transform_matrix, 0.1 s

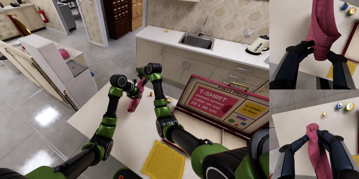R 742 -146 326, 33 -10 -94, -61 -78 -13, 11, tips 0 -20 144, 12 9 146, -12 8 147. L 573 -50 326, 33 -10 -94, -39 -92 -4, 4, tips 0 15 143, 12 -6 145, -12 -6 145. Base. Head -6 49. Camera 114 -7 937, 65 -7 -75, -10 -100 0
right matrix: 0.723 -0.608 0.327 0.742 -0.614 -0.783 -0.097 -0.146 0.315 -0.131 -0.940 0.326; gripper: 0.011; thumb: 0.000 -0.020 0.144; index: 0.012 0.009 0.146; middle: -0.012 0.008 0.147
left matrix: 0.862 -0.387 0.328 0.573 -0.375 -0.921 -0.101 -0.050 0.341 -0.036 -0.939 0.326; gripper: 0.004; thumb: 0.000 0.015 0.143; index: 0.012 -0.006 0.145; middle: -0.012 -0.006 0.145
base: 0.000 0.000 0.000
head: -0.099 0.851

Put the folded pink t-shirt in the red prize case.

right matrix: 0.723 -0.608 0.329 0.743 -0.614 -0.783 -0.097 -0.146 0.317 -0.132 -0.939 0.325; gripper: 0.000; thumb: 0.000 0.007 0.131; index: 0.012 -0.011 0.135; middle: -0.012 -0.016 0.134
left matrix: 0.861 -0.387 0.330 0.574 -0.375 -0.922 -0.102 -0.049 0.343 -0.036 -0.939 0.326; gripper: 0.000; thumb: 0.000 -0.008 0.131; index: 0.012 0.013 0.135; middle: -0.012 0.014 0.135
base: -0.034 -0.048 -0.022
